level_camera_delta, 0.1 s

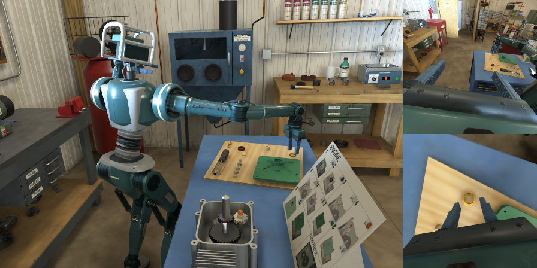R 433 640 1356, 1 100 0, 37 0 -93, 45. L -300 292 1817, 96 24 -12, -15 12 -98, 110. Base. Camera 682, -1 37 93, 100 4 0

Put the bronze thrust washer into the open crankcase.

R500503500
